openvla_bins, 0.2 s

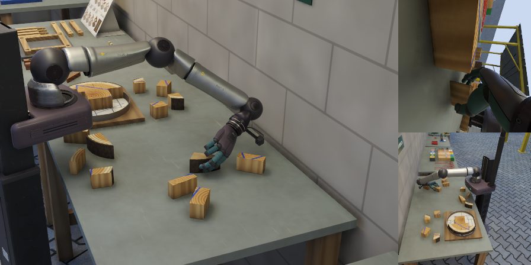R 17 95 1787, -80 55 24, 2 43 -90, 56, tips 15 11 124, 24 82 126, 6 83 125, -10 40 66, -22 39 60. Base. Camera 892, 1 -90 -44

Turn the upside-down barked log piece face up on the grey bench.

126 129 129 128 128 128 123 128 130 128 128 126 128 128 126 128 128 128 128 128 128 128 128 128 128
